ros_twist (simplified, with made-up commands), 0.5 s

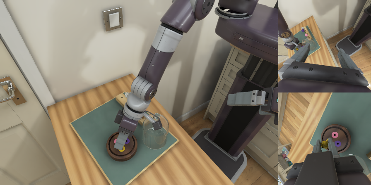R 621 -193 79, 49 -1 -87, -70 -60 -39, 27. L 374 53 300, -20 -65 -73, -69 62 -37, 94. Camera 778 92 651, -46 -53 -71, -75 67 -1

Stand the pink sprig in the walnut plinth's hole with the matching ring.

right_twist: {linear: {x: -0.001, y: -0.002, z: 0.004}, angular: {x: 0.00, y: -0.01, z: 0.00}}
right_gripper: {position: 0.034}
left_twist: {linear: {x: 0.000, y: 0.000, z: 0.000}, angular: {x: 0.00, y: 0.00, z: 0.00}}
left_gripper: {position: 0.094}
